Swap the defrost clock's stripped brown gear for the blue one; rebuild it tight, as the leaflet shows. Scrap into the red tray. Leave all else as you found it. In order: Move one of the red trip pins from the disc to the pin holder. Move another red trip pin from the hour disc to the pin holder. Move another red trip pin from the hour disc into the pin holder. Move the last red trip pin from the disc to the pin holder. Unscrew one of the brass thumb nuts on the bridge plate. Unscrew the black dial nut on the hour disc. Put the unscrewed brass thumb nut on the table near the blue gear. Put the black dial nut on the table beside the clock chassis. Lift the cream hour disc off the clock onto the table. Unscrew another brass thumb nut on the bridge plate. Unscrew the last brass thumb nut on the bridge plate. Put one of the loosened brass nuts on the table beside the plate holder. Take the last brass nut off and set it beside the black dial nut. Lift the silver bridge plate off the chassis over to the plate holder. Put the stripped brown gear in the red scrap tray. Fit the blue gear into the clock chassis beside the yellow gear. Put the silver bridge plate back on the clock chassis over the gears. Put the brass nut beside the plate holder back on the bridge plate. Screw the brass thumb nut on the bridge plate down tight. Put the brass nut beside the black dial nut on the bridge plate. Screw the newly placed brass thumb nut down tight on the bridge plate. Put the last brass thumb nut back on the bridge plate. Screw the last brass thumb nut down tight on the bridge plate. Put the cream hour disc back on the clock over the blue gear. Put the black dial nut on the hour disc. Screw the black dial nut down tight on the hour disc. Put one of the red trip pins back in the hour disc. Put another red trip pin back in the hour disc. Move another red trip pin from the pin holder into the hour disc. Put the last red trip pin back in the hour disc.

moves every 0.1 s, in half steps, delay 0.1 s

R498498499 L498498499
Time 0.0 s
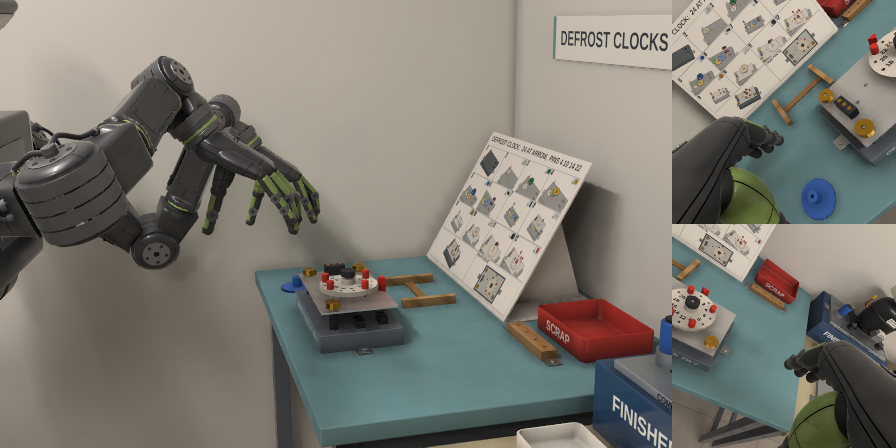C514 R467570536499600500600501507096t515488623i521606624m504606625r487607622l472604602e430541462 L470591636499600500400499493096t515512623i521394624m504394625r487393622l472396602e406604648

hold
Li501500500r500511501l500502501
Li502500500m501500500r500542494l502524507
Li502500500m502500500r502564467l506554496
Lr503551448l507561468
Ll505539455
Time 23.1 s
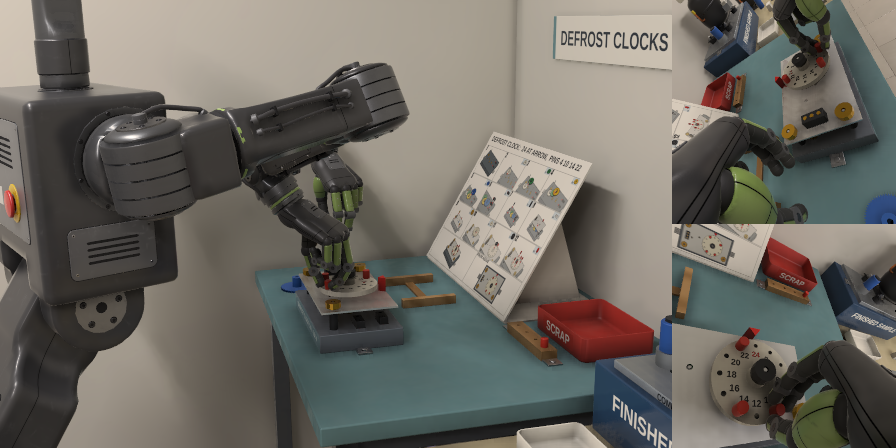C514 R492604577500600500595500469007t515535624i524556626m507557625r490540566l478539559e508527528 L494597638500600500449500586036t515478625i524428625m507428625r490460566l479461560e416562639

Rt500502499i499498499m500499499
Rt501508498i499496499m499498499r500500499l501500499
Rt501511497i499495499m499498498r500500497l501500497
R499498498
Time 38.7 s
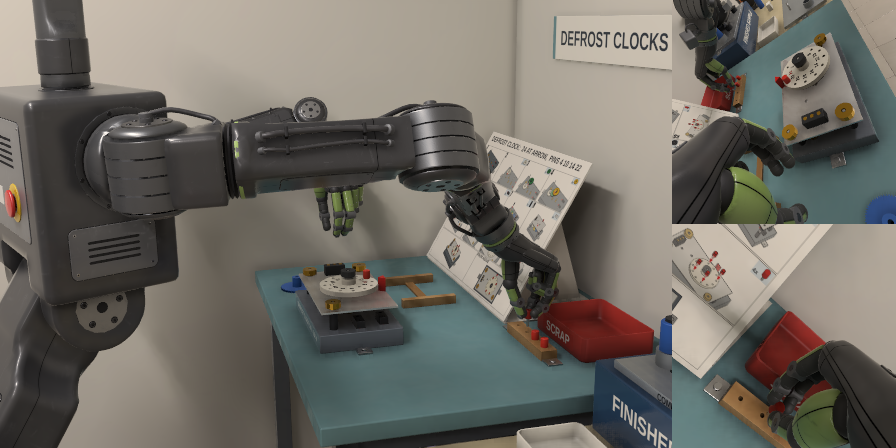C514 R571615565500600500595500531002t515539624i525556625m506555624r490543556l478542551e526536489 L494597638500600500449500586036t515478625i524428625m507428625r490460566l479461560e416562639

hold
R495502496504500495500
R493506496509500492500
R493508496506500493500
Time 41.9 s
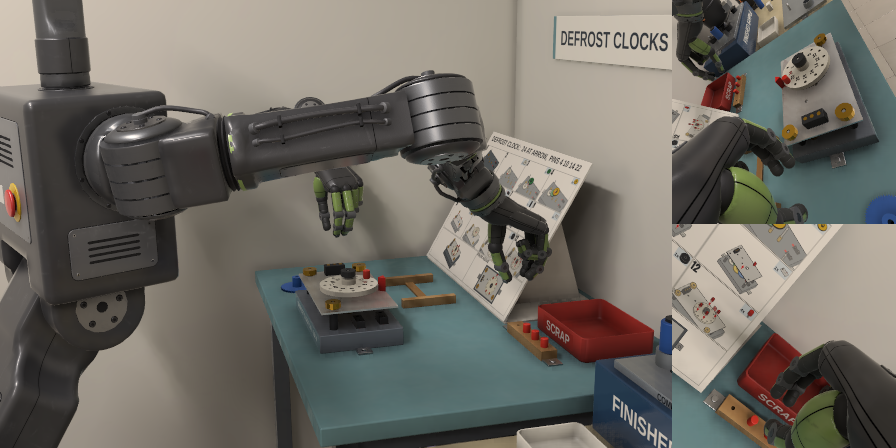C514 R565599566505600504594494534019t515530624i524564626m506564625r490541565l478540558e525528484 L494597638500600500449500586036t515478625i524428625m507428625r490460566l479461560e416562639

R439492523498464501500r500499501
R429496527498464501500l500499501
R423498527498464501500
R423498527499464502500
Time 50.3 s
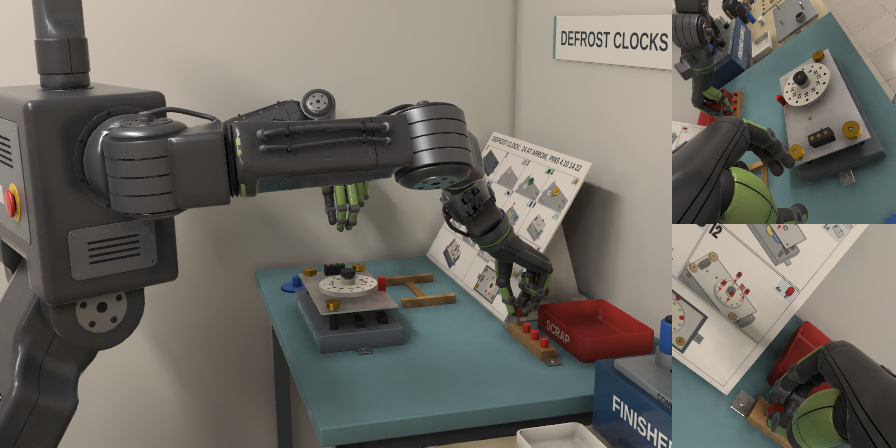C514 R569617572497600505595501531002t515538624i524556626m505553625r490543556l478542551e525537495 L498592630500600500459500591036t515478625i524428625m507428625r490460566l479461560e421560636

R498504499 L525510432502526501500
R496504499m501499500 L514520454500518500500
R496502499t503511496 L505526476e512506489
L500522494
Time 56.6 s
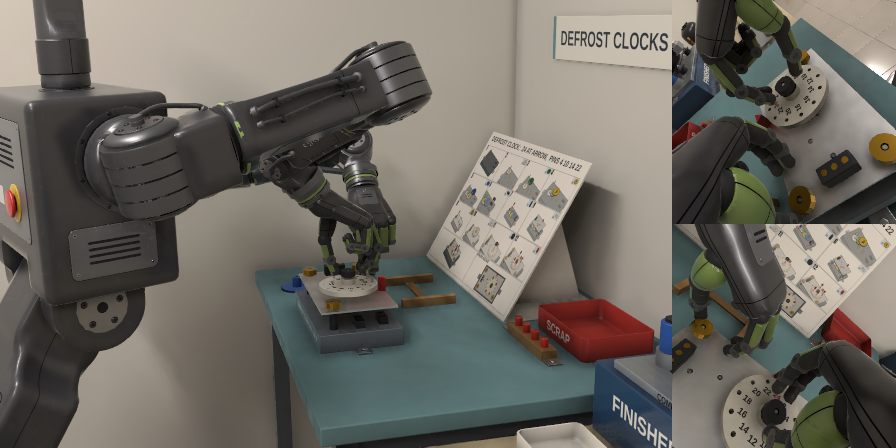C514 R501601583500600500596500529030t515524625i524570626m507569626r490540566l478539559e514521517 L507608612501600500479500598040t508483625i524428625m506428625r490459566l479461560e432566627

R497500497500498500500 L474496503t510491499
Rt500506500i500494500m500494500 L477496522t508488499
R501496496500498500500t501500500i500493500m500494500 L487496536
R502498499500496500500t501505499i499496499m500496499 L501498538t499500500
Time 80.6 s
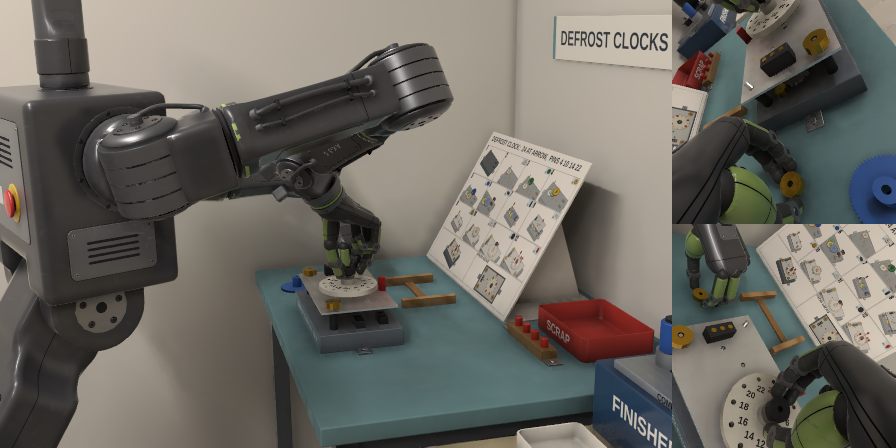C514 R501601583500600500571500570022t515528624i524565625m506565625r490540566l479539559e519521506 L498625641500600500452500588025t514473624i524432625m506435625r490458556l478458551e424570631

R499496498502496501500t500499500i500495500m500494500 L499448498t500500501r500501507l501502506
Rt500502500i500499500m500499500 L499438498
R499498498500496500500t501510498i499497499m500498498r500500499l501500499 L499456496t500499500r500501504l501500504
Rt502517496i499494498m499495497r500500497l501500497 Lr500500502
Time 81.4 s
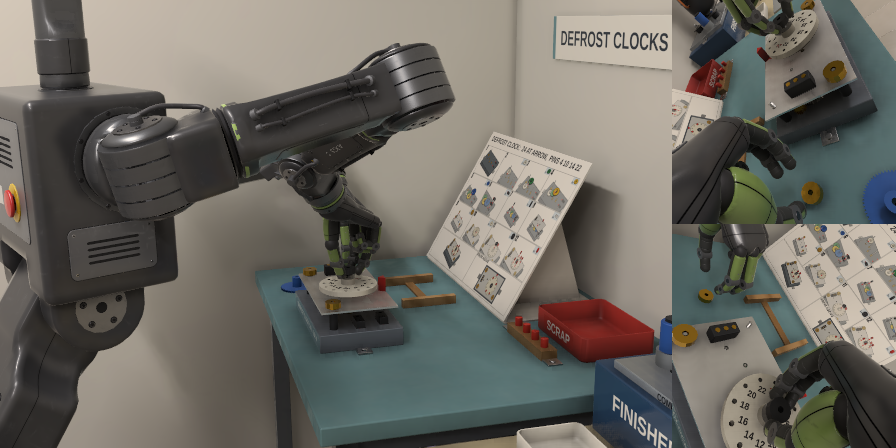C514 R501601583500600500569500573017t515530624i524562626m506561625r490540563l479539557e520521505 L498614641500600500452500588031t515476624i524430625m506430625r490460566l478461559e422567633

R501498498500496500500r500500497l500500498
R499498498500484500500r500500497l500500498
R499496496501470498500
R499496496501462498500r500501498l500501498
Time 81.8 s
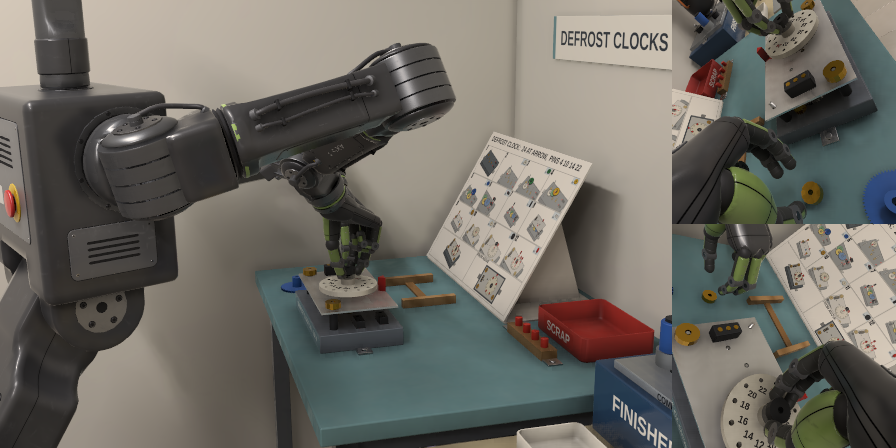C514 R501601584500600500565500576016t515529624i524561626m506561625r490540560l479539554e520521504 L498614641500600500452500588031t515476624i524430625m506430625r490460566l478461560e422567633

R499496498500462500500
R501492498500472500500
R501488498500482500500r500501499l500501499
R499484498500490500500
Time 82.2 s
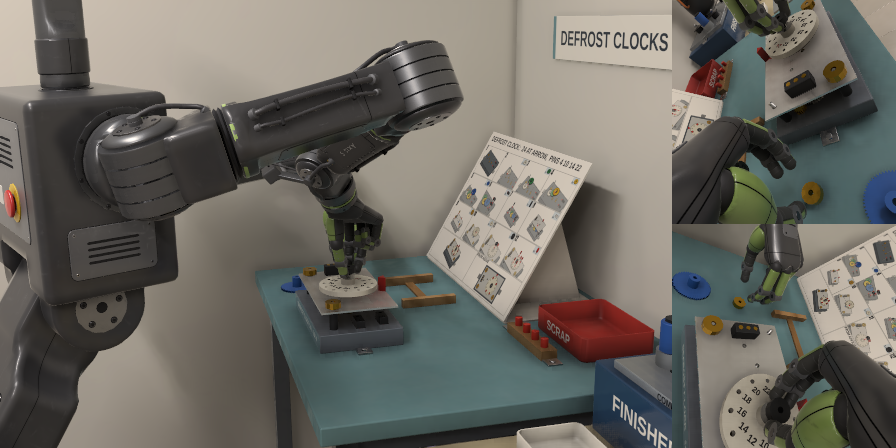C514 R501601584500600500543500590016t515529624i524561626m506561626r490541558l479540552e521519498 L498614641500600500452500588031t515476624i524430625m506430625r490460566l478461560e422567633

R499482496
R503484490500502500500r499501499l500501499
R513488483500506500500
R531492466502514501500
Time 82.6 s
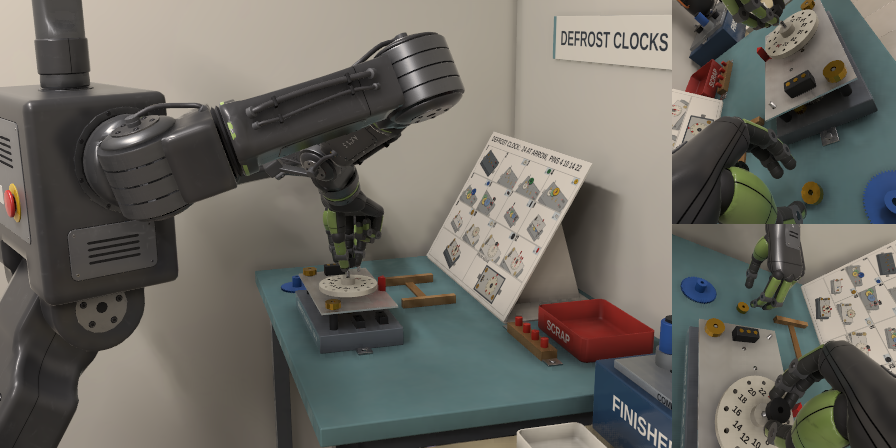C514 R501598583500600500540500592016t515529624i524561626m506561626r490542557l478541551e521517496 L498614641500600500452500588031t515476624i524430625m506430625r490460566l478461560e422567633

R551496449502522501500
R563498436500526500500e506496437
R568498428499528502500
R568500428500530500500
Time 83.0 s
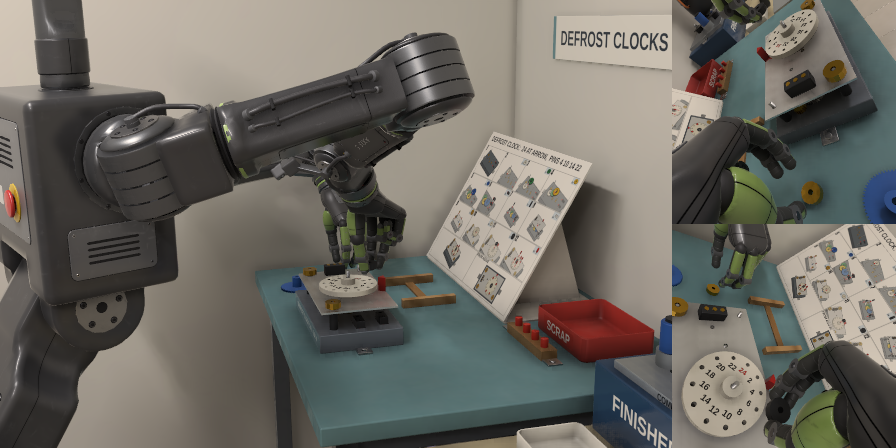C514 R512597573500600500552500585016t515529624i524561626m506561626r490542556l478542551e523517485 L498614641500600500452500588031t515476624i524430625m506430625r490460566l478461560e422567633

R564506434500530500500
R549520448500522500500
R534536464498514499500
R518548482
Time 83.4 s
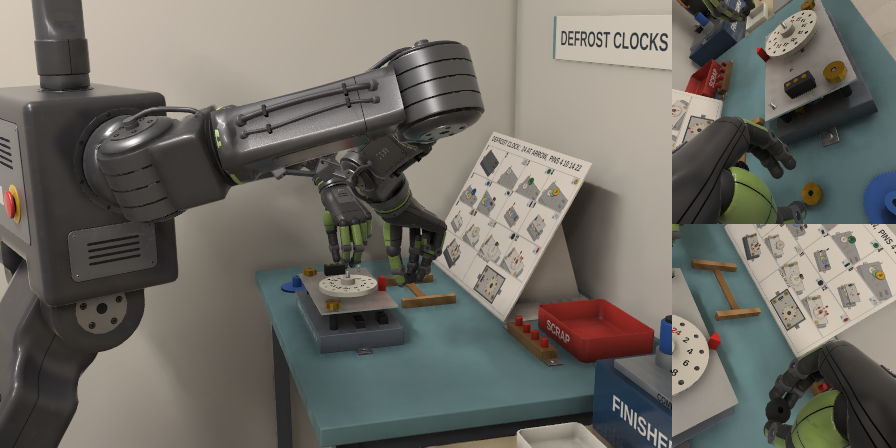C514 R525599559499600501568500573016t515529624i524561626m506561626r490542556l478542551e523520472 L498613641500600500452500588031t515476624i524430625m506430625r490460566l478461560e422567633

R507554492
R501558496e507532517
R498560499e507536517
R498560501e507552512
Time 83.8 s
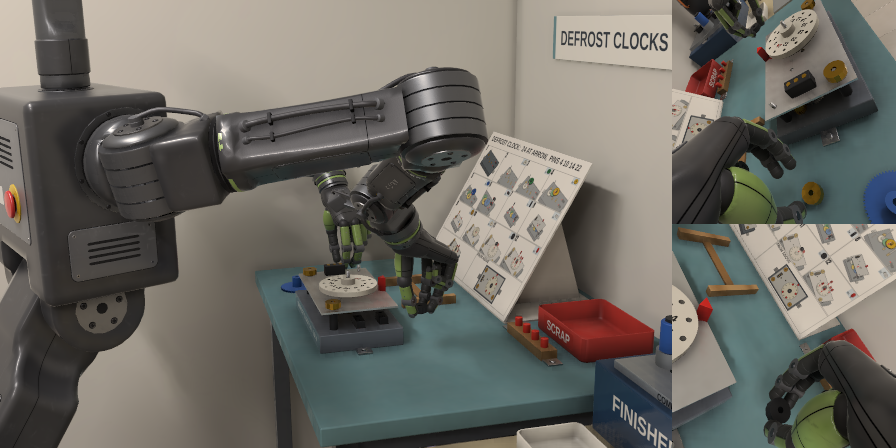C514 R528612557500600500570500571016t515529624i524561626m506561626r490542556l478542551e525529473 L498613641500600500452500588031t515476624i524430625m506430625r490460566l478461560e422567633

R498558499e505560504 L496498499
R498544499
R498532499
R498516499
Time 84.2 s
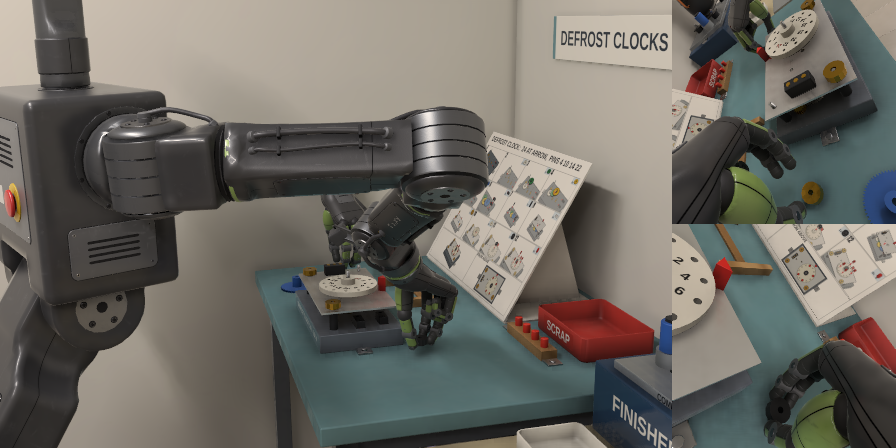C514 R528623557500600500570500571016t515529624i524561626m506561626r490542556l478542551e526537474 L498613641500600500452500588031t515476624i524430625m506430625r490460566l478461560e422567633

hold
hold
hold
R500498500
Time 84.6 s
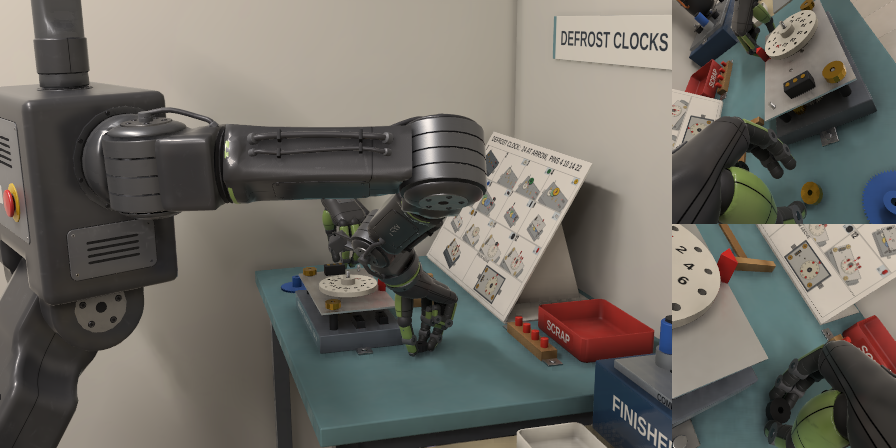C514 R528625557500600500570500571016t515529624i524561626m506561626r490542556l478542551e526538474 L498614641500600500452500588031t515476624i524430625m506430625r490460566l478461560e422567633

hold
hold
hold
R497500497t502515496i499492498m500493497r500501499
R497502497500498500500t501506499i500497499m500497499r500501500
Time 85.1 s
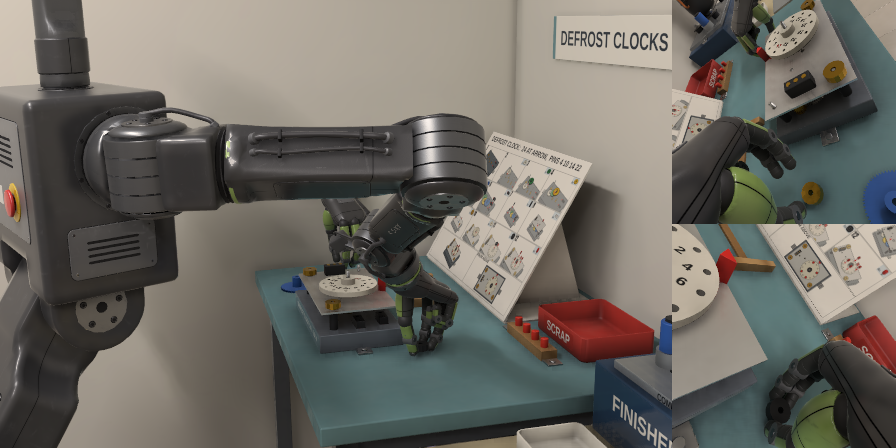C514 R528625557500600500570500571016t515529624i524561626m506561626r490542556l478542551e526538474 L498613641500600500452500588031t515476624i524430625m506430625r490460566l478461560e422567633

R497502497500496500500t500499500i500501500m500501500r500499500
R497500497t500497500i500503500m500503500r500499500
R497500497500498500500t500495500i499504500m500504500
R499498498500496500500t500493500i499508500m500508500r500499502l500499503
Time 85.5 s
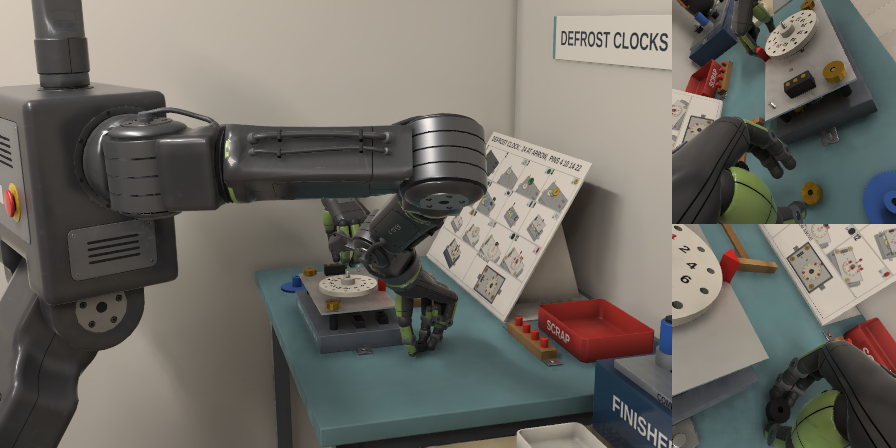C514 R528625557500600500569500572021t515528624i524563626m506563626r490542556l478542551e526538474 L498614641500600500452500588031t515476624i524430625m506430625r490460566l478461560e422567633

R499484498t500493500i499508499m500508499r500499506
R499466498t500494500i500507499m500504500r500499505l501498506
R498440499t500501500i500501500l500499503
R496418499i501498500m500499500r500500502l501498503
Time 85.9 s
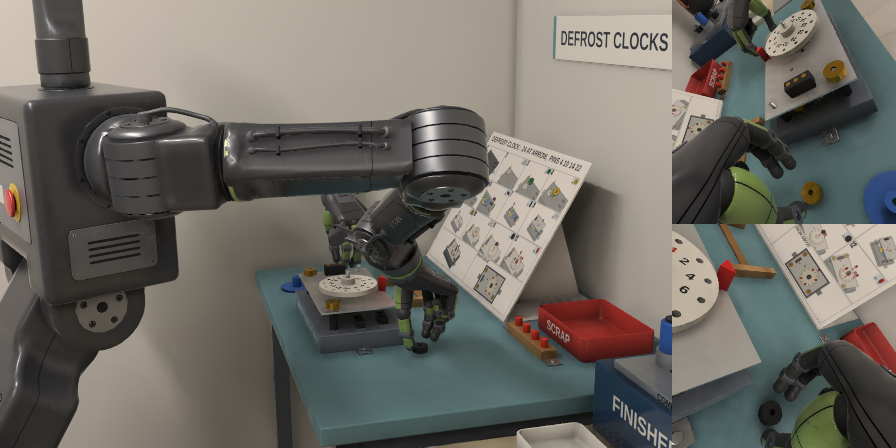C514 R528620557500600500568500573036t515521624i523572625m506571625r490540561l478540555e526536473 L498614641500600500452500588031t515476624i524430625m506430625r490460566l478461560e422567633

R493404504t500504500r500500502l501499503
R484402512500502500500r500500502e491440502
R462426535500508500500t500501500r500500502e496454543
R439458557500514500500r500500502l500500501e499472581
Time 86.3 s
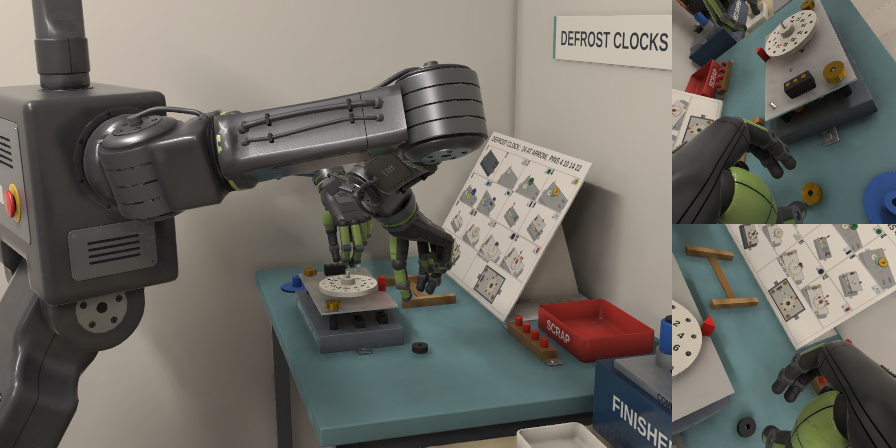C514 R526601559500600501569499572030t515524624i524569625m506570625r490540564l479539558e524525470 L498613641500600500452500588031t515476624i524430625m506430625r490460566l478461560e422567633

R426482572500518500500r500500502l500500501
R424494573500518500500
R427498570500516500500
R434500559500514500500
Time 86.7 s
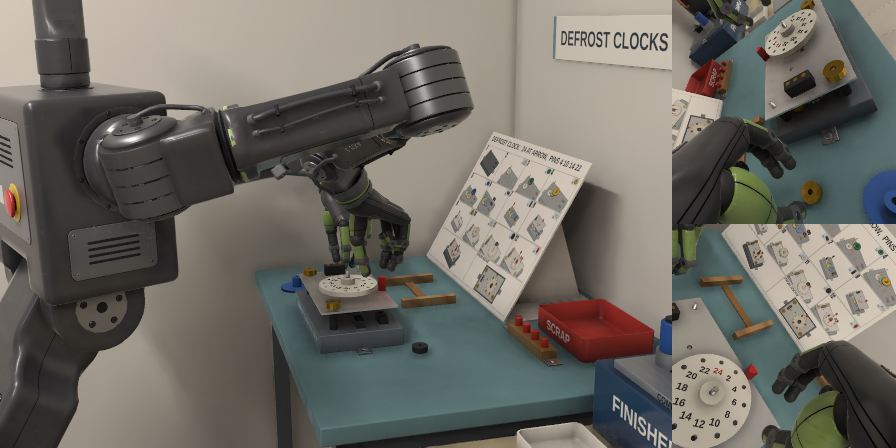C514 R508597576500600500579500562030t515524624i524569625m506570625r490540566l479539559e522521497 L498614641500600500452500588031t515476624i524430625m506430625r490460566l478461560e422567633

R451498544500512500500
R469498526500508500500
R486498511
R496498501
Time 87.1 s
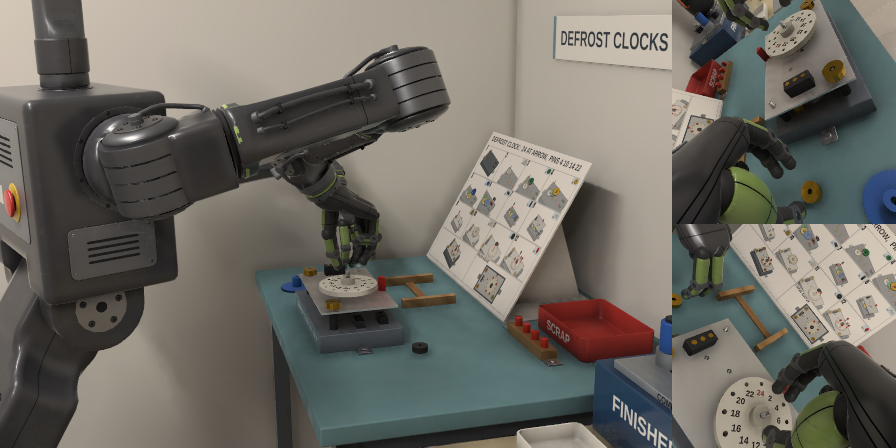C514 R501597583500600500582500557030t515524624i524569625m506570625r490540566l479539559e519522508 L498614641500600500452500588031t515476624i524430625m506430625r490460566l478461560e422567633

hold
hold
R499512498
R499526498
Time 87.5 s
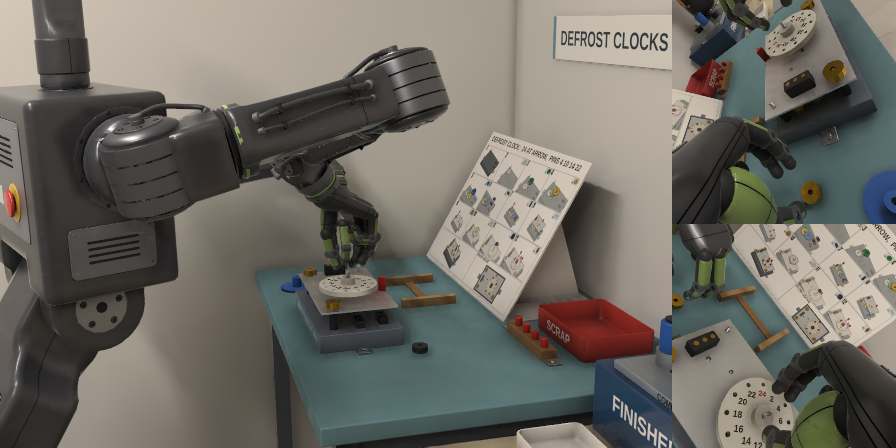C514 R501598583500600500582500557030t515524624i524569625m506570625r490540566l479539559e519522508 L498614641500600500452500588031t515476624i524430625m506430625r490460566l478461560e422567633

R499530498
R499526496502500501500
R501516496
R499506496t500505500i500496500m500495500
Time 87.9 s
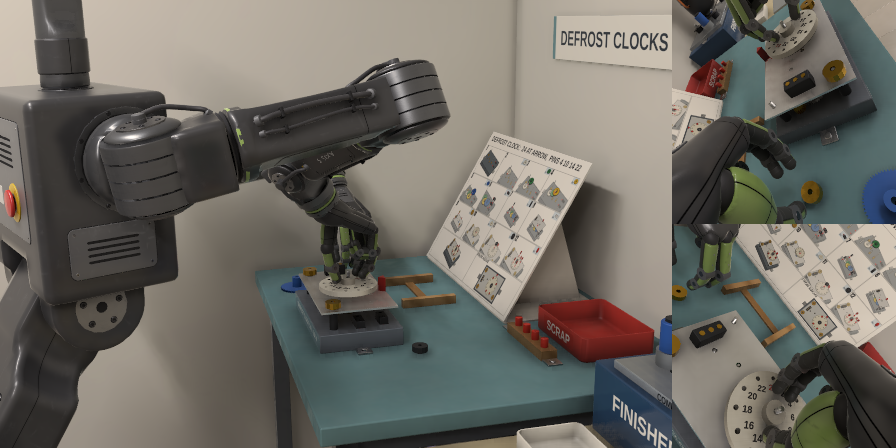C514 R501604583500600500582500557030t515524624i524569625m506570625r490540566l479539559e519525509 L498614641500600500452500588031t515476624i524430625m506430625r490460566l478461560e422567633

R499500498500498500500
Rt500505500i500496500m500495500
R501498498500498500500t500505500i500496500m500495500
R501500498500496500500i500496500m500495500
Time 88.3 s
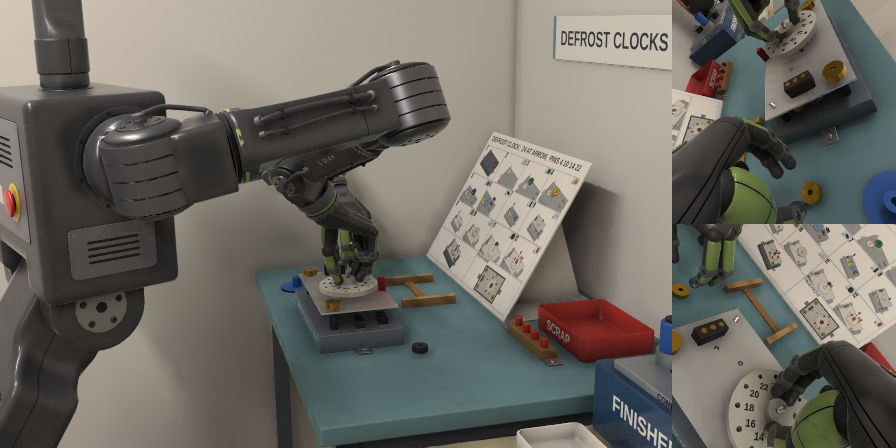C514 R501604583500600500581500558021t515529624i524565625m506564625r490540566l479539559e519526509 L498614641500600500452500588031t515476624i524430625m506430625r490460566l478461560e422567633

Rt501500500i500496500m500495500
R499500496500498500500t500500499i500495500m500501499
R499500498500496500500t500502499i499500500m500499499
Rt500510498i499498499m500496499
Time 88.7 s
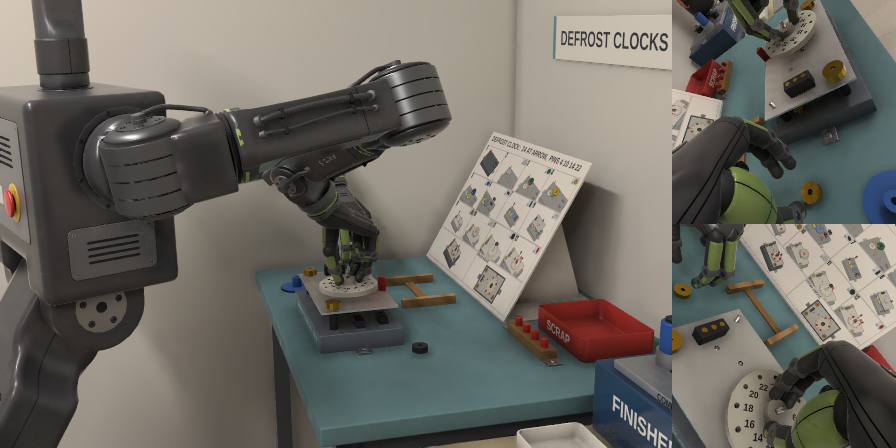C514 R501604583500600500580500560018t515528624i524561626m506562625r490540566l479539559e520526508 L498614641500600500452500588031t515476624i524430625m506430625r490460566l478461560e422567633

R499498498500496500500t501516496i499496498m500493498r500500497l501500498
Rt501516496i499494498m500493498l501500497
Rt501515496i499493498m499492497r500500497
Rr500500497l501500497
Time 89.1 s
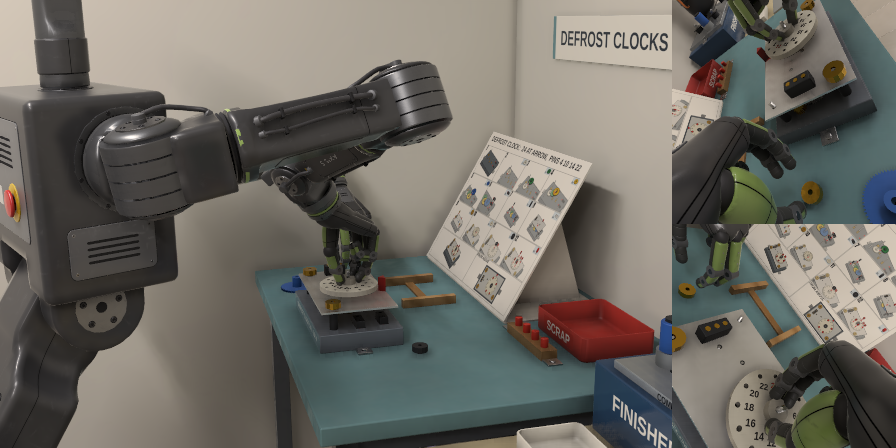C514 R501604583500600500579500562015t515531624i524562625m506562626r490540563l479539557e520526508 L498614641500600500452500588031t515476624i524430625m506430625r490460566l478461560e422567633

Rr500500497
Rl500500498
Rr500500497l500500498
R499494498
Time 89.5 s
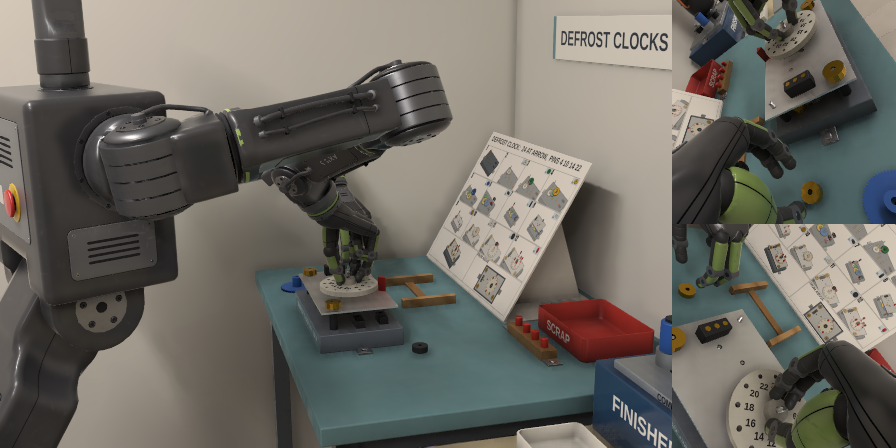C514 R501604583500600500579500562015t515531624i524562625m505561625r490540560l479539555e520526508 L498614641500600500452500588031t515476624i524430625m506430625r490460566l478461560e422567633

R499488498r500501497l500501498
R499480498
R499472496
R499464496r500501499l500501499
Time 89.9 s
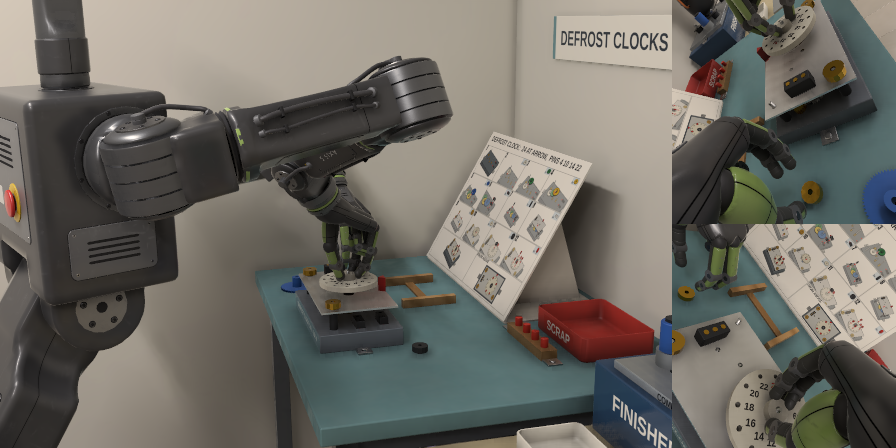C514 R501601583500600500579500562015t515531624i524562625m505561625r490541557l479540552e520524507 L498614641500600500452500588031t515476624i524430625m506430625r490460566l478461560e422567634

R501460498t501516495i498492497m500492496e495470494
R508468500t501517495m500491496r499501499l500501499e498478493
R520478502r499501499l500501499
R548488506
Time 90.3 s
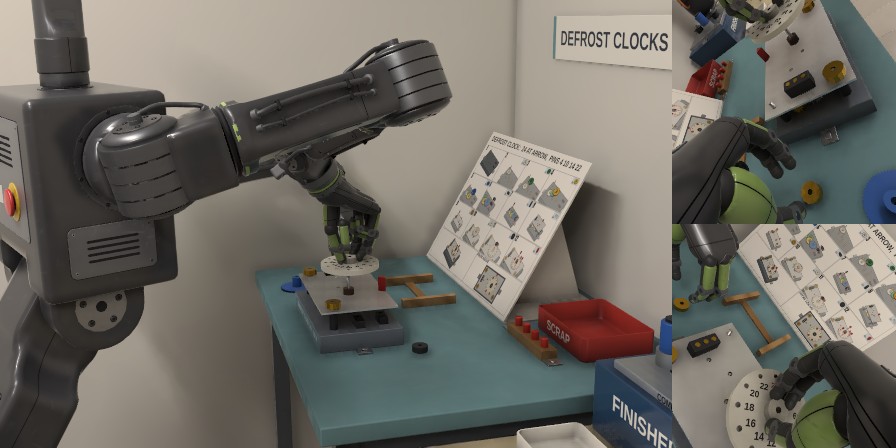C514 R502595584500600500579500562015t515531624i524562625m505560625r490542556l478541551e519520506 L498613641500600500452500588031t515476624i524430625m506430625r490460566l478461560e422567633

R576494510500502500500r500501499
R592498513
R598498515502502499500
R594504514502504499500
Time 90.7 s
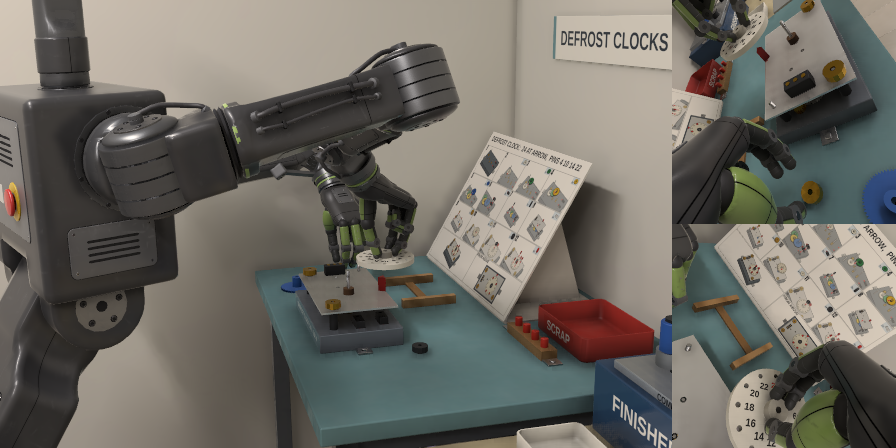C514 R522594587500600500579500561015t515531624i524562625m505561625r490543556l478542551e521521501 L498614641500600500452500588031t515476624i524430625m506430625r490460566l478461560e422567633

R582512512
R558526509
R532538504
R515546500
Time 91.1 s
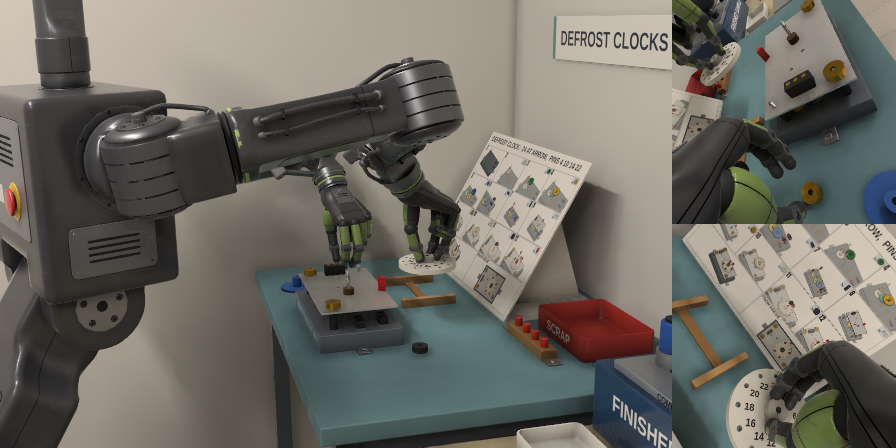C514 R535599589499600500580500560015t515531624i524562625m505561625r490543555l478542551e522525501 L498614641500600500452500588031t515476624i524430625m506430625r490460566l478461560e422567633

R504552499
R501554498
R498552499
R499552498
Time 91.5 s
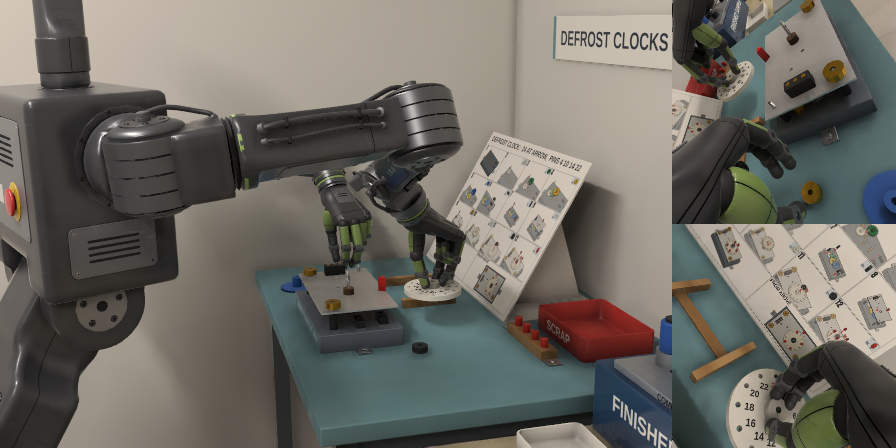C514 R536611589500600500580500560015t515531624i524562625m505561625r490543555l478542551e522532503 L498614641500600500452500588031t515476624i524430625m506430625r490460566l478461560e422567633

R499550498
R498542499
R498532499
R499518498t500516495
